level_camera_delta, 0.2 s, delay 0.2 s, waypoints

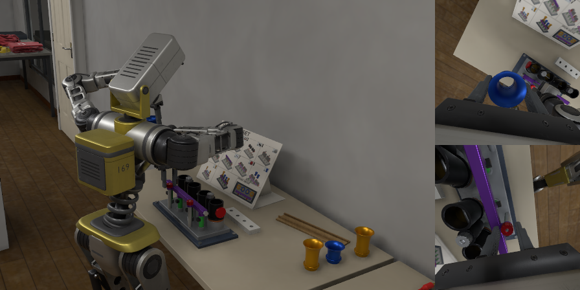R -174 794 1817, 0 100 -1, -86 0 -52, 33. L -254 580 1967, 12 98 13, 76 0 -65, 65. Base. Camera 931, 1 33 95, 100 -2 0

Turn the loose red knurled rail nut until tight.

R500500500500511500467 L501500500500500500490 B500500500
